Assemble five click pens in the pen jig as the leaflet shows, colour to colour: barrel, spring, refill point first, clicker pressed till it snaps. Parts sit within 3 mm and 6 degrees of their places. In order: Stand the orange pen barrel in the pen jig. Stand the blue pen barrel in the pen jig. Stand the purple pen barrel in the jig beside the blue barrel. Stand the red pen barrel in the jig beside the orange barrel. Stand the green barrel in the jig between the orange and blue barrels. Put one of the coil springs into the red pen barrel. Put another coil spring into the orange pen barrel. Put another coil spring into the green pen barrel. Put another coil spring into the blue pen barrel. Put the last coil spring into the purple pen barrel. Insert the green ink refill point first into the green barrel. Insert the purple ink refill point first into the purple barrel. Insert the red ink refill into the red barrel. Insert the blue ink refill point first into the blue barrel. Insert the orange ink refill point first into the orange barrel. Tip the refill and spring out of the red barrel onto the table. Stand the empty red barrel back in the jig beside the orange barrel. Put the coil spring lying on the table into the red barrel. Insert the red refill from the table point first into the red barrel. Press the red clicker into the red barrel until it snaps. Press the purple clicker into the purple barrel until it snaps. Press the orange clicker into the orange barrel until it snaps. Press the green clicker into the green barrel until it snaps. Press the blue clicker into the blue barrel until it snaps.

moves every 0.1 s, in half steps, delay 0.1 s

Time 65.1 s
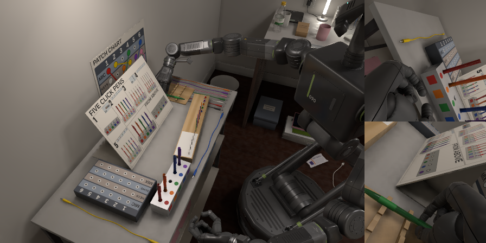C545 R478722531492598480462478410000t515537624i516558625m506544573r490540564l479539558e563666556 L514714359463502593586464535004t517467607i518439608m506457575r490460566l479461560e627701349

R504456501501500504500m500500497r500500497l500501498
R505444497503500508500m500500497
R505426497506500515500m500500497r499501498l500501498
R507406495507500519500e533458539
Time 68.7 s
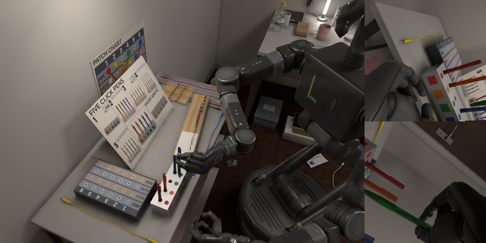C545 R499679389403504522478499403000t515537624i516558625m506544567r490541560l478541554e547667479 L515714359463502593587464535004t517467607i518439608m506457575r490460566l479461560e628701349

R467518518
R483506510
hold
hold
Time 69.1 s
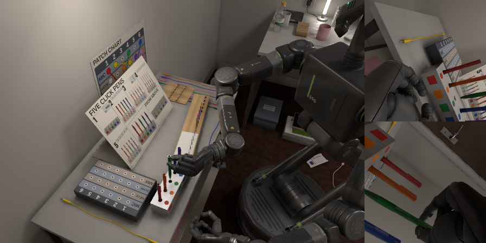C545 R491686392402500522478500402000t515537624i516558625m506544567r490541560l478541554e547668482 L514714359463502593587464535004t517467607i518439608m506457575r490460566l479461560e628701349

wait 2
R501496504
R499496506
R499496506500502500500
hold
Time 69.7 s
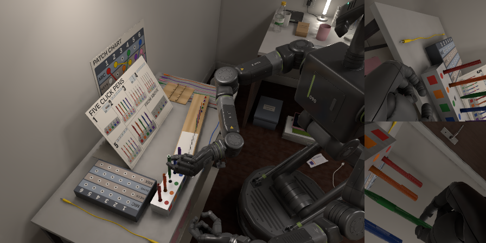C545 R491686392402500522478500402000t515537624i516558625m506544567r490541560l478541554e546668482 L515714359463502593587464535004t517467607i518439608m506457575r490460566l479461560e628701349

hold
R502498502
hold
R502504502
R504512501496500499500
R506518501494500499500
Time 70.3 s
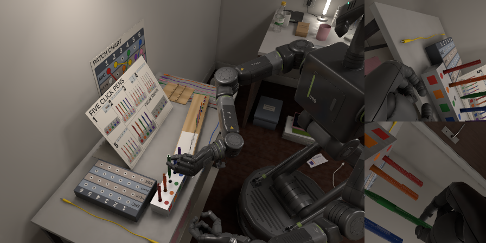C545 R491686392403500522478500403000t515537624i516558625m506544567r490541560l478541554e547668482 L514714359463502593587464535004t517467607i518439608m506457575r490460566l479461560e628701349

R504518501
R502520502
R502526502
R502530502
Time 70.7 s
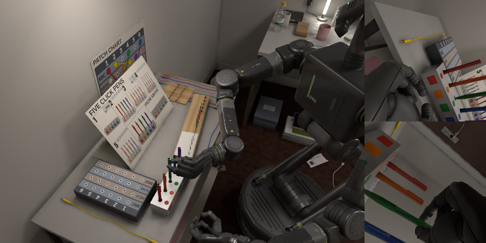C545 R491690392403501522478498403000t515537624i516558625m506544567r490541560l478541554e548671481 L514714359463502593587464535004t517467607i518439608m506457575r490460566l479461560e628701349

R502530502
R501524504
hold
hold
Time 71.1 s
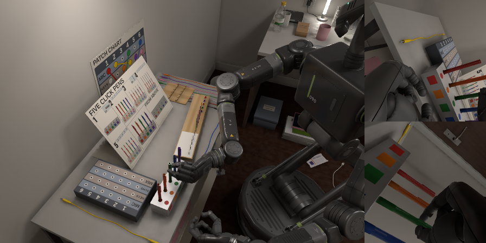C545 R491696392403501522478498403000t515537624i516558625m506544567r490541560l478541554e549674481 L514714359463502593587464535004t517467607i518439608m506457575r490460566l479461560e628701349

hold
R500504502t500504499i500497499m500500499
R500508502t500501500i500499500
Rt500499500i500501500m500500501
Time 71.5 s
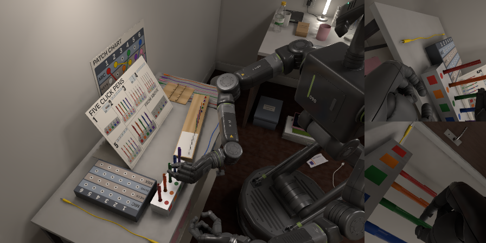C545 R491697392403501523477498403000t515537624i516558625m506544567r490541560l478541554e549675481 L515714359463502593587464535004t517467607i518439608m506457575r490460566l479461560e628701349

Rt500499500i500501500m500500501
Rt500499500i500501500
hold
hold
R504496503
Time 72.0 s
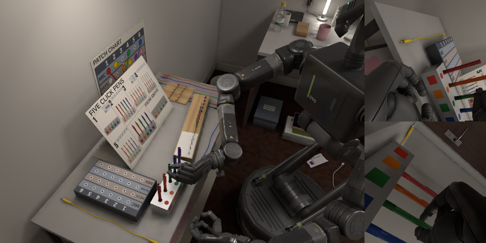C545 R491698392403501522478498403002t515535624i516560625m506544568r490541560l478541554e549675481 L514714359463502593587464535004t517467607i518439608m506457575r490460566l479461560e628701349

R514498500
R527498498
R537498493e503500490
R539496493t500498500m500500502r500500502l500500502
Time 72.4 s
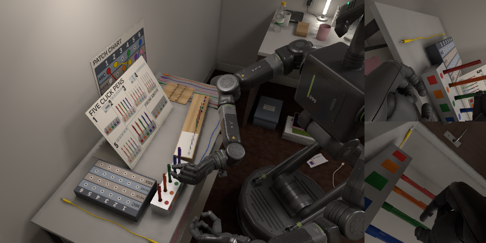C545 R494698392403501522478498403002t515535624i516560625m506544568r490541560l478541554e549676480 L514714359463502593587464535004t517467607i518439608m506457575r490460566l479461560e628701349

R535496495i500501500r500500503
R527498498m500500502r500500503l500500503
R514498498t500499500m500500502r500500502
Rm500500502r500500502
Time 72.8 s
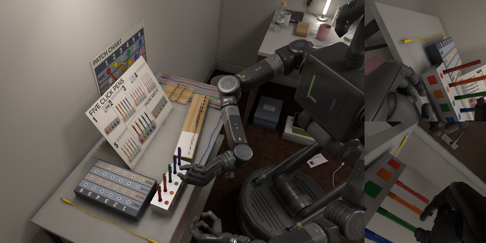C545 R501698390403501522478498403004t515533624i516560625m506544570r490541563l478540557e550676479 L515714359463502593587464535004t517467607i518439608m506457575r490460566l479461560e628701349

Rm500500502r500500502l500500501
Rm500500502r500500502
Rm500500502
R505490505r500499501l501499501 L502486502
R513476508 L502466502
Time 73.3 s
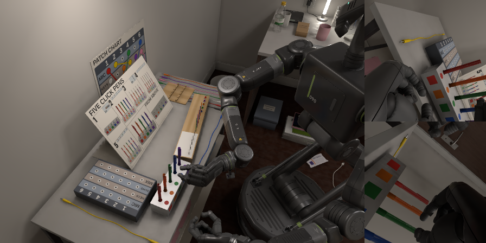C545 R501698390403501522478498403004t515533624i516561625m506544573r490541565l478540558e550676478 L514714359463502593587464535004t517467607i518439608m506457575r490460566l479461560e628701349

R522458513 L502438502e507478475
R530444514l501499501 L502416502e507470467
R538432517 L502396502
R542426520 L502388502
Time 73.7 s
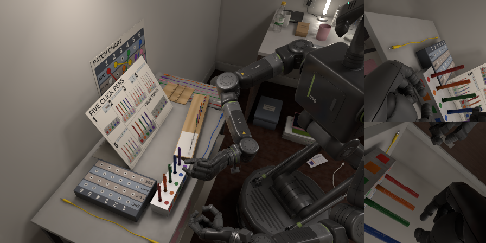C545 R505690392402501522478498403004t515533624i516561625m506544574r490540566l479539559e549673481 L514701359463502593587464535004t517467607i518439608m506457575r490460566l479461560e629697345

R540426520e486466510 L502382502
R534438517m500499501e489468505 L501382504
R526452514 L502388502
R519464509 L502402502
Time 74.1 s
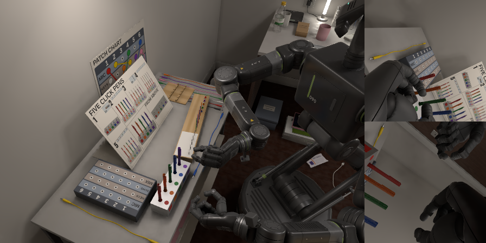C545 R513677395402501522478498402004t515533624i516561625m506544574r490540566l479539560e546667483 L515679359463502593586464535004t517467607i518439608m506457575r490460566l479461560e629689339

R511476506 L502422502
R505488505 L500444502
L500466502
L501482504
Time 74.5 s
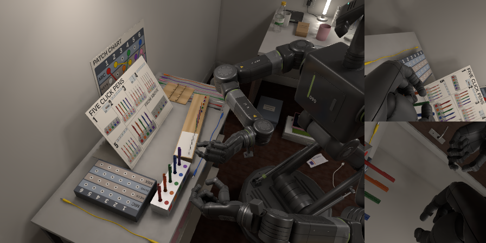C545 R515673396403501522478498403004t515533624i516561625m506543575r490540566l479539560e546666483 L514665359463502593586464535004t517467607i518439608m506457575r490460566l479461560e627683336

R502498502 L501492504
hold
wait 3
L501498506
hold
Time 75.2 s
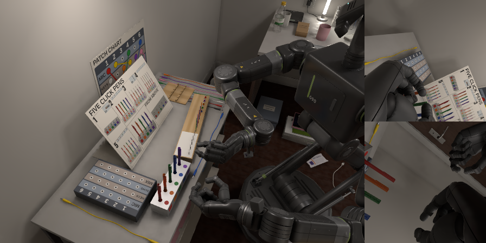C545 R515673396403501522478498403004t515533624i516561625m506543575r490540566l479539560e546666483 L514664359463502593587464535004t517467607i518439608m506457575r490460566l479461560e627682335

hold
hold
B500500499
B501499492
B503497479
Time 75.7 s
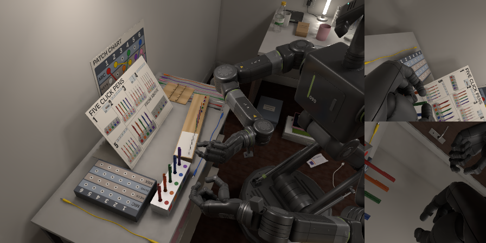C545 R515673396403501523477498403004t515533624i516561625m506543575r490540566l479539560e546666483 L514664360464502593587464535004t517467607i518439608m506457575r490460566l479461560e627682336

B505496465
B508494452
B509492441
B510491433
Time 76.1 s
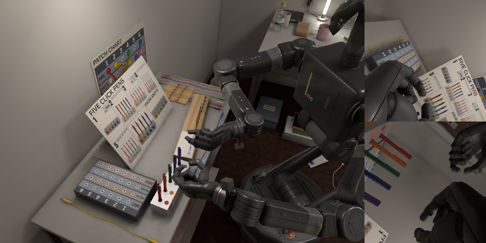C545 R505673414406501534466498406004t515533624i516561625m506543575r490540566l479539560e546666494 L501664378475502597590464524004t517467607i518439608m506457575r490460566l479461560e613682340

B510491429
B511490427
B510490430
B510491435
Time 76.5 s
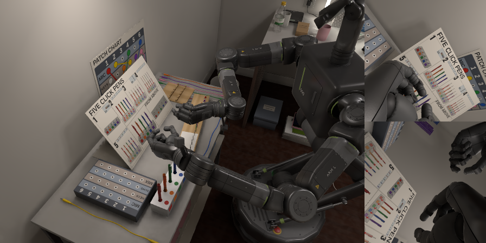C545 R494673449416501553447498416004t515533624i516561625m506543575r490540566l479539560e551666518 L482664415496502600593464504004t517467607i518439608m506457575r490460566l479461560e583682353

B508493443
B507494454
R504496499500500502500 B505496467
B503498482
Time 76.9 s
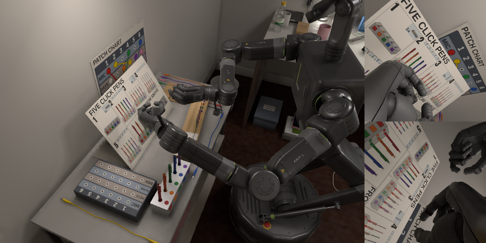C545 R491673477425501566434498425004t515533624i516561625m506543575r490540566l479539560e559666537 L473664445513502599593464489004t517467607i518439608m506457575r490460566l479461560e562682369

hold
hold
hold
hold
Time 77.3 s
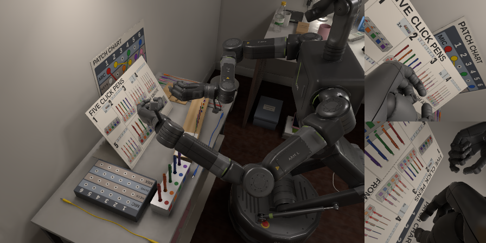C545 R491673480426500568432497426004t515533624i516561625m506543575r490540566l479539560e561666540 L472664448514502599592464487004t517467607i518439608m506457575r490460566l479461560e558682372

hold
R513498496498494500500 L502498502
R526496487496486497500
R541494479494478497500
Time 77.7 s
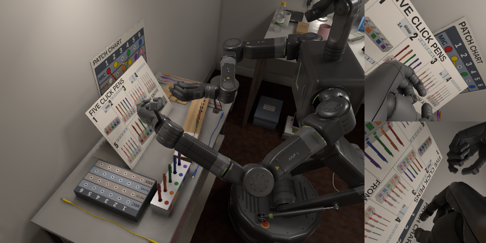C545 R492673479425501566434497425004t515533624i516561625m506543575r490540566l479539560e561666541 L472664448514502599592464487004t517467607i518439608m506457575r490460566l479461560e558682372

R550494477493472495500
R556494471491468495500
R561494468491464495500e512496534
R563496466491464495500e512496534
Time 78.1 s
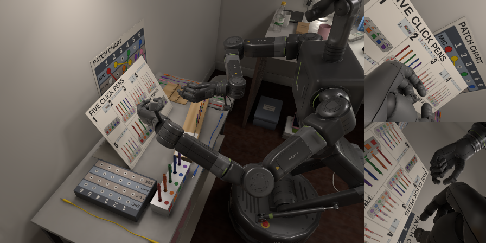C545 R500673474415506552447495415004t515533624i516561625m506543575r490540566l479539560e563666546 L472664448514502599592464487004t517467607i518439608m506457575r490460566l479461560e558682372

R563494468491464495500e513496534
R561494468489464492500e514500532
R561494468489462492500e516502532
R561496468491462495500e514500530
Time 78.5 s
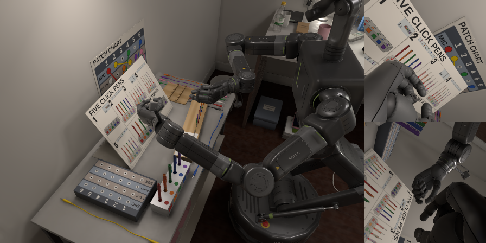C545 R513672465404513526473490404004t515533624i516561625m506543575r490540566l479539560e565666553 L472664448514502599592464487004t517467607i518439608m506457575r490460566l479461560e558682372

R561494468491464495500
R559496466491464495500
R559494468489462492500
R559496468489462492500
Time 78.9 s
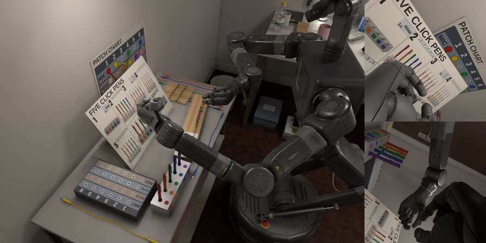C545 R524672457402518500497484401004t515533624i516561625m506543575r490540566l479539560e568666558 L472664448514502599592464487004t517467607i518439608m506457575r490460566l479461560e558682372

R559494468491462495500
R557496467491464495500
R557496469491464495500e510500514
R550496473491468495500
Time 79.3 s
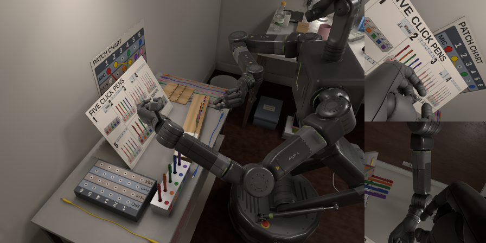C545 R536671449406521474521477405004t515533624i516561625m506543575r490540566l479539560e571667562 L472664448514502599592464487004t517467607i518439608m506457575r490460566l479461560e558682372

R541496477492474497500
R531496482494480497500
R522496489496486497500
R511498495
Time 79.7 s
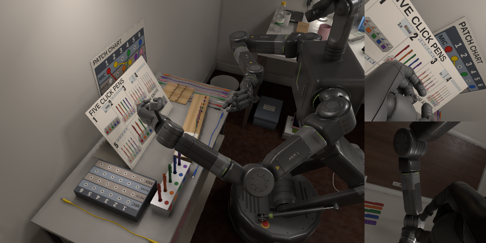C545 R543671444412522457536472411004t515533624i516561625m506543575r490540566l479539560e572668564 L472664448514502599592464487004t517467607i518439608m506457575r490460566l479461560e558682372

hold
R502498500
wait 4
L504496501500500502500
L506496501497502506500
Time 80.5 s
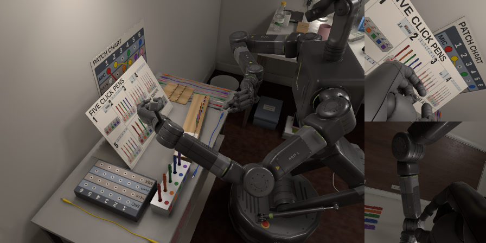C545 R544671443413522456538471412004t515533624i516561625m506543575r490540566l479539560e572668564 L472664448514502599592464487004t517467607i518439608m506457575r490460566l479461560e558682372

L508496499494502511500
L512496498492504517500
L515498496489506523500e506496489
L519498495486508528500e506494485
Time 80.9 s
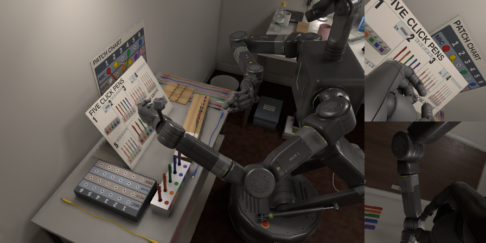C545 R544671443413522456538471412004t515533624i516561625m506543575r490540566l479539560e572668564 L474664448516508598595472487004t517467607i518439608m506457575r490460566l479461560e559682371

L523498493483510534500e508494483
L525498491480512540500e510496483
L527500492478514545500e511496481
L530502490475514549500e513496478
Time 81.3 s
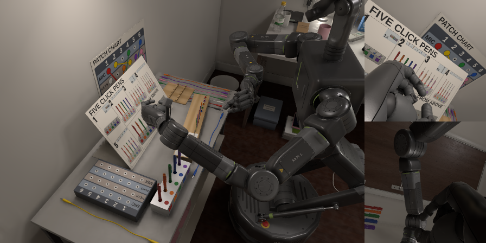C545 R544671443413522456538471412004t515533624i516561625m506543575r490540566l479539560e572668564 L478665446519523595598494482004t517467607i518439608m506457575r490460566l479461560e561681368

L532504490473516553500e515496476
L534504488472516557500e516494474
L536506487471518561500e518494472
L534506485469520564500e520492472
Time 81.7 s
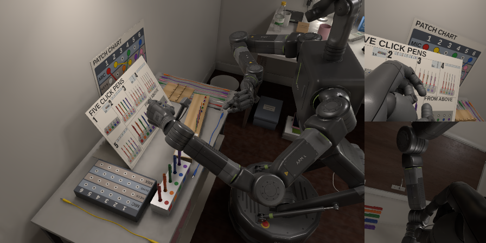C545 R544671443413522456538471412004t515533624i516561625m506543575r490540566l479539560e572668564 L484667443515547587592525470004t517467607i518439608m506457575r490460566l479461560e563680363

L534506485467520566500e520490472
L534508487466522568500e520490472
L534510487466522568500e522490471
L532508486466522570500e522488471
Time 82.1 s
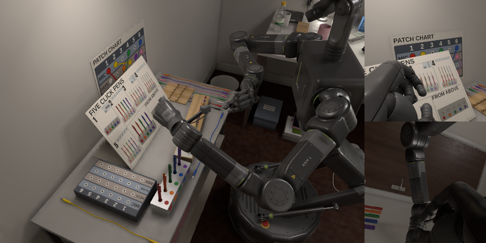C545 R544671443413522456538471412004t515533624i516561625m506543575r490540566l479539560e572668564 L490670439500569573568554450004t517467607i518439608m506457575r490460566l479461560e568678357

L532508486466524570500e524488471
L532506486468524570500e524488473
L530506486468524570500e524486473
L528504488468524568500e524486473
